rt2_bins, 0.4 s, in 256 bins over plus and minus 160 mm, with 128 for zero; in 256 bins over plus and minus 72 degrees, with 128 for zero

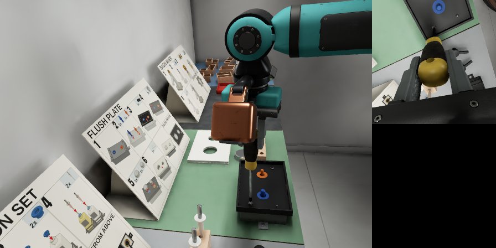R 589 -306 234, 0 0 -100, -83 56 0, 31. Camera 772 186 552, -8 -89 -45, -98 15 -10

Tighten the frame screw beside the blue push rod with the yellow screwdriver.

0 127 128 123 128 127 168 202
